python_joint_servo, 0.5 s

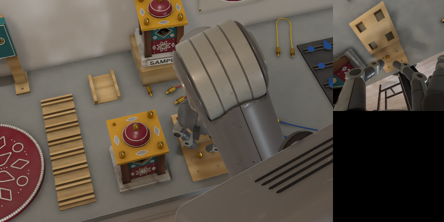R joints -37 23 -49 135 16 40 92, 416 -59 887, -4 -4 -100, -70 -71 6, 22, tips 0 -23 176, 30 125 157, 0 22 178, -30 123 158. Torso joints 740. Base. Camera -81 334 1931, 50 -29 -82, -49 -87 1
arm.servo_j([-0.651, 0.402, -0.855, 2.352, 0.278, 0.703, 1.606])
arm.gripper.move(0.022)
arm.move_thumb(0.000, -0.023, 0.176)
arm.move_index(0.030, 0.125, 0.157)
arm.move_middle(0.000, 0.022, 0.178)
arm.move_ring(-0.030, 0.123, 0.158)
torso.move(0.740)
base.move(0.000, 0.000, 0.000)

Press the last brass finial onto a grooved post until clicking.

arm.servo_j([-0.620, 0.421, -0.821, 2.359, 0.322, 0.668, 1.579])
arm.move_index(0.030, 0.124, 0.158)
arm.move_ring(-0.030, 0.125, 0.157)
